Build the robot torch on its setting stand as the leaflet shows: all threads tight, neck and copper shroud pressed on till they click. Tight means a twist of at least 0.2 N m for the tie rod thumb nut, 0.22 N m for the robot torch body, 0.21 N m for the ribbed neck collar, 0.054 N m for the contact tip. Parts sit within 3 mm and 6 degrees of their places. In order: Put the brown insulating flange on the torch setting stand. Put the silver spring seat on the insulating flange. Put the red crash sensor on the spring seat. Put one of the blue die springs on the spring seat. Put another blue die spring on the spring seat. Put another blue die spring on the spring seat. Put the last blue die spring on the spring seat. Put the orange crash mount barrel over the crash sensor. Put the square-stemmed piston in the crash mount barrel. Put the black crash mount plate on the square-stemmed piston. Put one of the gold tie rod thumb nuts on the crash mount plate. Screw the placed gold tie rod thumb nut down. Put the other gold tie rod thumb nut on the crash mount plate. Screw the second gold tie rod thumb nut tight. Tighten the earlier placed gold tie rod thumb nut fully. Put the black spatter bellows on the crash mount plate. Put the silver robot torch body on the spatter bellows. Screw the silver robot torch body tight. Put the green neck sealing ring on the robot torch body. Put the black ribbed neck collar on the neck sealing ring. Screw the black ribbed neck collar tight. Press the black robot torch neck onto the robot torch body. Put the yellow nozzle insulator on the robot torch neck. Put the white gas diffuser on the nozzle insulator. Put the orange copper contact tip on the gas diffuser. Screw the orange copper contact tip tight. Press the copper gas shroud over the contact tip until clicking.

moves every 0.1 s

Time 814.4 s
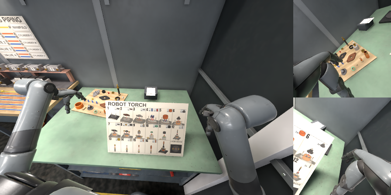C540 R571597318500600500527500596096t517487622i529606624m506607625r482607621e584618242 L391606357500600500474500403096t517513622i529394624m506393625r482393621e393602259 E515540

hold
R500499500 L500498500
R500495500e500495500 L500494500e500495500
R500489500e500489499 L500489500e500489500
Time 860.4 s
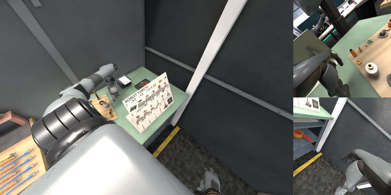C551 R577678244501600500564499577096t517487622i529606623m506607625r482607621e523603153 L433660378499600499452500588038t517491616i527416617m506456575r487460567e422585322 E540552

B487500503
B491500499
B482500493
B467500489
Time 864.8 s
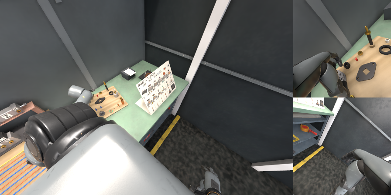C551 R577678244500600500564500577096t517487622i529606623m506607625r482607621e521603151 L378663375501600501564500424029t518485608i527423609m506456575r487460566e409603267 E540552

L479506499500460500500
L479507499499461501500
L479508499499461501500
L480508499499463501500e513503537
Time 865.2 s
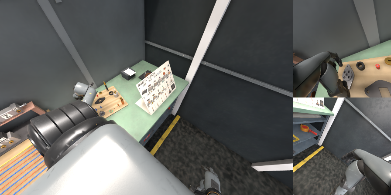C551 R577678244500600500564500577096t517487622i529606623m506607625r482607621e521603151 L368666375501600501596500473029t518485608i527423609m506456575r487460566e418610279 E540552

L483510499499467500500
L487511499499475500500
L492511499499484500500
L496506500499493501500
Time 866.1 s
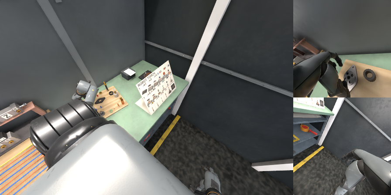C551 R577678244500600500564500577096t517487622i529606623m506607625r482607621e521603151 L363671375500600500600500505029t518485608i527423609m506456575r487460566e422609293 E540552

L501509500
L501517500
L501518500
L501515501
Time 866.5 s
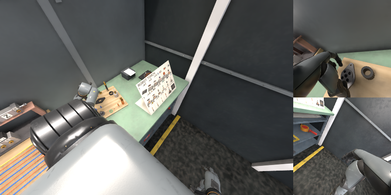C551 R577678244500600500564500577096t517487622i529606623m506607625r482607621e521603151 L363676375500600500600500505029t518485608i527423609m506456575r487460566e423609294 E540552

L501512500
L501508500
L500504500
L500501500
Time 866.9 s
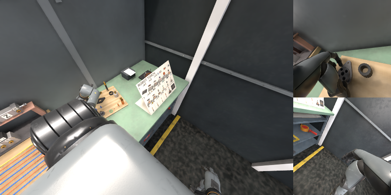C551 R577678244500600500564500577096t517487622i529606623m506607625r482607621e521603151 L363680375500600500600500505029t518485608i527423609m506456575r487460566e424609296 E540552

hold
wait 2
L500501499
L500502500
L500502500
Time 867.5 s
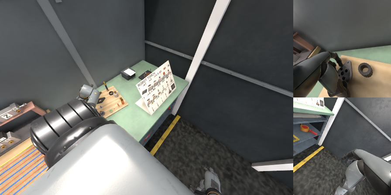C551 R577678244500600500564500577096t517487622i529606623m506607625r482607621e521603151 L363681375500600500600500505029t518485608i527423609m506456575r487460566e425609296 E540552

L500502500
L500502500
L500502500
L500502500
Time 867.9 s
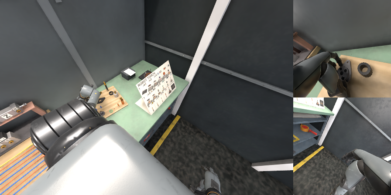C551 R577678244500600500564500577096t517487622i529606623m506607625r482607621e521603151 L363682375500600500600500505029t518485608i527423609m506456575r487460566e425608297 E540552

L500502500
L501502500
L501503500
L501504500
L500504500
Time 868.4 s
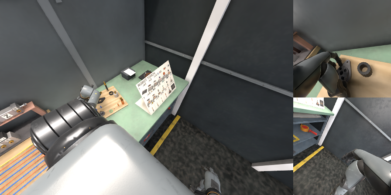C551 R577678244500600500564500577096t517487622i529606623m506607625r482607621e521603152 L363682375500600501600500505029t518485608i527422609m506456575r487460566e425608297 E540552

L500505500t499500500
L500506500
L500501501
L500501500
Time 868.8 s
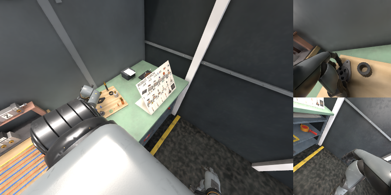C551 R577678244500600500564500577096t517487622i529606623m506607625r482607621e521603152 L363682375500600501600500505029t517484608i527422609m506456575r487460566e425608298 E540552

hold
hold
hold
Lt501500501
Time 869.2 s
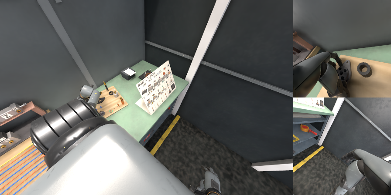C551 R577678244500600500564500577096t517487622i529606623m506607625r482607621e521603151 L363682375500600500600500505029t517484608i527423609m506456575r487460566e425608297 E540552

Lt501497500i500503500
L501501499t501495500i500505500
Lt500495500i500500501
Lt500497499i500503499
Lt501488497i499512496m500500498r500500498
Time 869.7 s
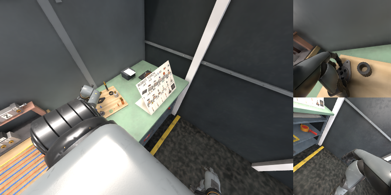C551 R577678244500600500564500577096t517487622i529606623m506607625r482607621e521603151 L363682375500600501600500505025t517481608i527424609m506456575r487460566e425609297 E540552

Lt502480494i499520491m500500497r500500497
Lt502477493i498522490m500500497
Lt503477493i498522491m500500497r500500497
Lm500500497r500500497
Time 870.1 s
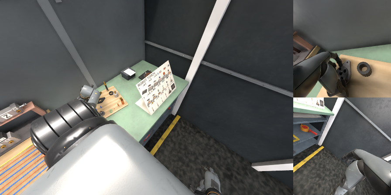C551 R577678244500600500564500577096t517487622i529606623m506607625r482607621e521603151 L363682375500600500600499505023t515480607i527426608m506456571r487459563e425609297 E540552

Lm500500497r500500497
Lm500500497r500500497
hold
L500499500t505477492i498522490m500500497r500499497
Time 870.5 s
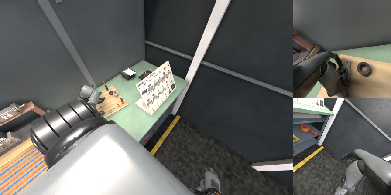C551 R577678244500600500564500577096t517487622i529606623m506607625r482607621e521603151 L363682375501600500600499505023t515480608i526426608m506456567r487459559e425609297 E540552

L500497500
L500493500
L500489500500501500500m500499498r500499499
L503483500500508500500
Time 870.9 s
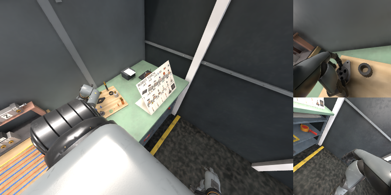C551 R577678244500600500564500577096t517487622i529606623m506607625r482607621e521603151 L364680375501600500600499505023t515480608i526426608m506456565r487458557e424609295 E540552

L506477500500516500500
L510476498500526500500
L513479498500534500500
L514484497500537500500
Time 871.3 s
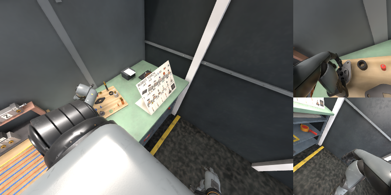C551 R577678244500600500564500577096t517487622i529606623m506607625r482607621e521603151 L368670374500600500595500468023t515480608i526426609m506455564r486458557e419610281 E540552

L515487498500538499500e478488465
L515489499500538499500t506476491e476483469
L514490499500537499500e475479475
L514492498500536499500e475476481
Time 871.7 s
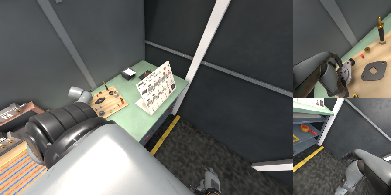C551 R577678244500600500564500577096t517487622i529606623m506607625r482607621e521603151 L374665373500600499563499422023t516480608i526426609m506455564r486458557e410604267 E540552

L514492498500535499500e474471486
L513493499500533499500e474469493
L511493499501531499500e475467499
L511494499501530499500
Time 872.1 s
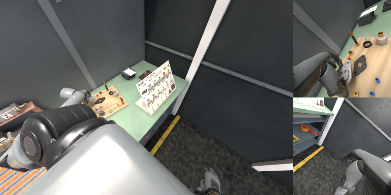C551 R577678244500600500564500577096t517487622i529606623m506607625r482607621e521603151 L380663372500600499517499402023t516480609i526426608m506455564r486458557e399591264 E540552

L511494499500529499500
L510495499500527499500
L509496500500524500500
L508496500500523500500
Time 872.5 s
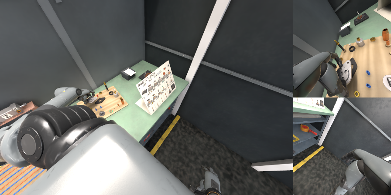C551 R577678244500600500564500577096t517487622i529606623m506607625r482607621e521603151 L385661372500600500477500403023t516480609i526426608m506455564r486458557e392580268 E540552

L508496499499523499500
L509496499499523499500
L509495500500524499500
L511496499500528500500
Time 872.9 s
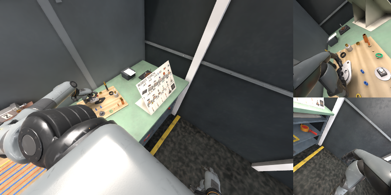C551 R577678244500600500564500577096t517487622i529606623m506607625r482607621e521603151 L389660371500600500444500417023t516480609i526426609m506455564r486458557e393580273 E540552

L513496499500532500500
L514496498499535500500
L514495498499537500500
L514495498499537500500
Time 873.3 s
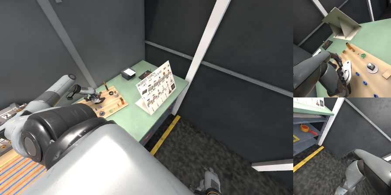C551 R577678244500600500564500577096t517487622i529606623m506607625r482607621e521603151 L395658370500600500410500456023t516480609i526426608m506455564r486458557e395581283 E540552

L515496499499537500500t506476490
L515496499499537500500
L514496498499537500500
L514496498499537500500
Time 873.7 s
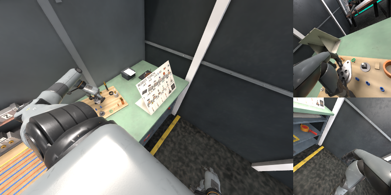C551 R577678244500600500564500577096t517487622i529606623m506607625r482607621e521603151 L401656370500600500401500511023t517480609i526426609m506455564r486458557e399581296 E540552

L514496498499538500500
L514496498499538501500e511496523
L515497498500537501500e508494519
L515497498500537500500
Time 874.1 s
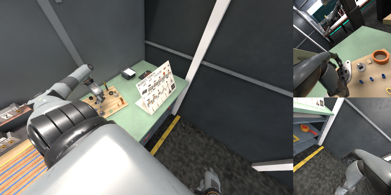C551 R577678244500600500564500577096t517487622i529606623m506607625r482607621e521603151 L407655369500600500423500563023t517480609i526426609m506455564r486458557e404579306 E540552

L514497498500537500500
L514497499500535501500e504490513
L513497498499531501500e502487511
L509497498499524500500e501488509
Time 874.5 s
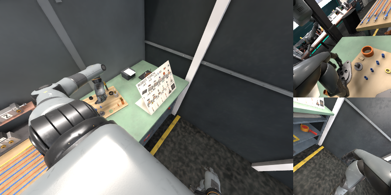C551 R577678244500600500564500577096t517487622i529606623m506607625r482607621e521603151 L413654368500600500466500594023t517480609i526426609m506455564r486458557e406576311 E540552

L507499499500516500500e500488506
L503499500500508500500
hold
hold
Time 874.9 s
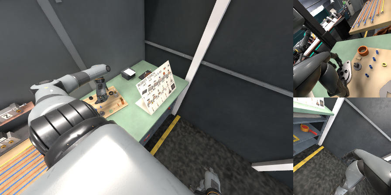C551 R577678244500600500564500577096t517487622i529606623m506607625r482607621e521603151 L415654368500600499481501598023t517480609i526426609m506455564r486458557e406573313 E540552

hold
B502500500
B507500500
L501500500 B514500500
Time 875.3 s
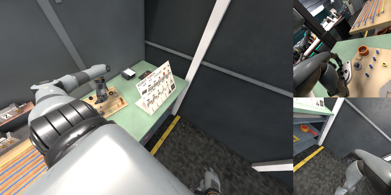C551 R577678244500600500564499577096t517487622i529606623m506607625r482607621e522603152 L415654368500600500480500598023t517480609i526426609m506455564r486458557e407573313 E540552

B523500500
B531500499
B537500499
B543500499
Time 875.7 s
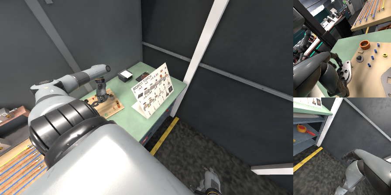C551 R577678244500600500564499577096t517487622i529606623m506607625r482607621e521603151 L415654368500600500480500598023t517480609i526426609m506455564r486458557e406573313 E540552

B550500499
B555500499
B559500499
B563500499
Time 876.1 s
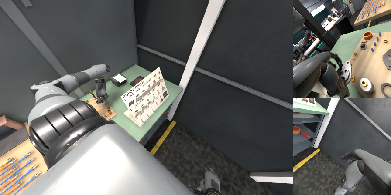C551 R577678244500600500564499577096t517487622i529606623m506607625r482607621e521603151 L415654368500600500480500598023t517480609i526426609m506455564r486458557e406573313 E540552

B567500499
B569500498
B570500498
Li498522491 B570500498
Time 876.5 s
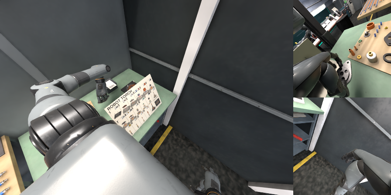C551 R577678244500600500564500577096t517487622i529606623m506607625r482607621e521603151 L415654368500600499480501598023t517480609i526426609m506455564r486458557e406573313 E540552

B570500498
B569500498
B567500498
B564500499
